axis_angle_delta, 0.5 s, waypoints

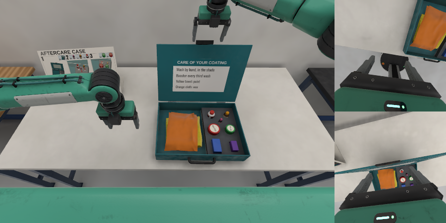R 775 -175 418, 13 -1 -99, -2 -100 1, 108. L 426 161 279, 1 0 -100, -1 -100 0, 89. Base. Head 0 54. Camera 130 0 786, 58 0 -82, 0 -100 0

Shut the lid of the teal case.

right position: 1.4 0.0 2.6; rotation: -0.74 -0.55 -0.39 0.2
left position: -0.8 10.8 5.2; rotation: 0.33 0.46 0.83 0.9; gripper: 10.5
base: 0.0 -0.1 0.0
